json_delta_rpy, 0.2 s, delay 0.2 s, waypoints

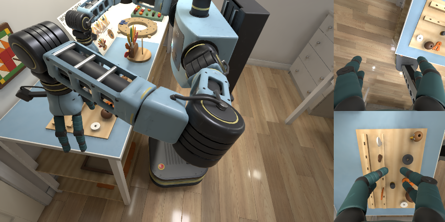R 482 -99 932, -2 -7 -100, -97 26 0, 23, tips 19 -10 131, 19 30 131, -19 38 131, -19 -38 131. L 420 344 1073, 0 0 -100, 0 -100 0, 112, tips 19 66 131, 19 -66 131, -19 -66 131, -19 66 131. Base. Camera 258 643 1468, -13 -64 -75, -99 11 8

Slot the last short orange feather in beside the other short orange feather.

{"right": {"position": {"x": 37.8, "y": 63.3, "z": -15.0}, "rotation": {"roll": -1.7, "pitch": -0.4, "yaw": 0.1}, "thumb": {"thumb_x": 0.0, "thumb_y": -0.5, "thumb_z": -0.1}, "middle": {"middle_x": 0.0, "middle_y": 0.1, "middle_z": 0.0}, "ring": {"ring_x": 0.0, "ring_y": -0.1, "ring_z": 0.0}}, "left": {"position": {"x": 0.0, "y": 0.2, "z": -0.1}}}
